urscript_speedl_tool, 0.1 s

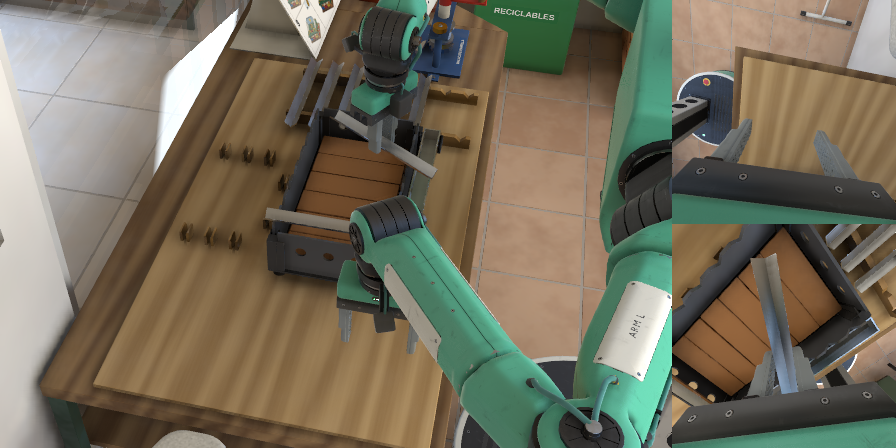R 95 964 1168, 0 100 1, 69 -1 72, 23. L 77 980 766, 1 100 0, -98 1 21, 80. Base. Camera 1121, 1 71 71, 100 -2 0

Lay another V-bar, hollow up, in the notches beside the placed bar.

speedl(in_tool([-0.034, -0.184, 0.004, -0.02, -0.01, -0.69]), a=5) # right
rq_move(255) # right
speedl(in_tool([0.000, 0.000, 0.000, 0.00, 0.00, 0.00]), a=5) # left
rq_move(70) # left
set_base([0.000, 0.000, 0.00])
